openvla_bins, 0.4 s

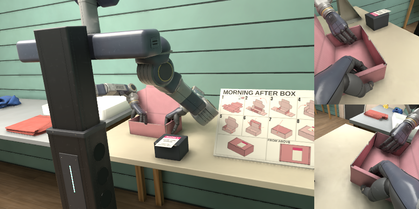R 74 146 1425, -9 99 -10, -87 -3 50, 5, tips 17 39 123, 21 59 125, 4 59 125, -12 67 121, -27 57 109. L -123 128 1557, -21 97 -9, -83 -13 54, 15, tips 19 -37 123, 21 -65 124, 5 -68 125, -12 -68 121, -27 -76 109. Base. Camera 532, -8 -96 -25

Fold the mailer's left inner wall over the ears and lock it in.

126 125 133 129 128 128 0 128 128 128 128 129 127 128 128 128 128 128 128 128 128 128 128 118 138 145 128 120 0 128 128 128 128 128 128 128 129 127 128 128 128 128 128 128 128 128 128
